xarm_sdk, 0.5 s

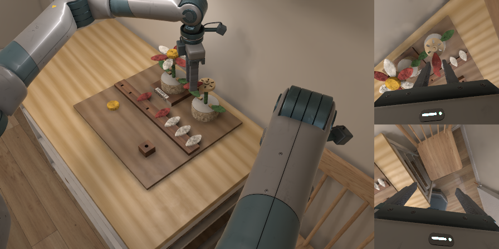R 681 30 277, 0 0 -100, 0 -100 0, 128. L 577 548 163, 0 0 -100, 14 -99 0, 39. Base. Camera 495 -268 862, 6 67 -74, 100 -8 0
right.set_servo_cartesian([680.8, 29.6, 277.3, 179.9, 0.1, 0.0])
right.set_gripper_position(850)
left.set_servo_cartesian([577.4, 548.2, 162.7, -180.0, 0.1, 7.9])
left.set_gripper_position(258)
base.move(0.0, 0.0, 0.0)

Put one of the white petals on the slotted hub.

right.set_servo_cartesian([681.0, 29.4, 277.3, 179.9, 0.1, 0.0])
left.set_servo_cartesian([541.7, 523.6, 190.5, -180.1, 0.2, 13.7])
base.move(-0.1, -0.1, 0.0)
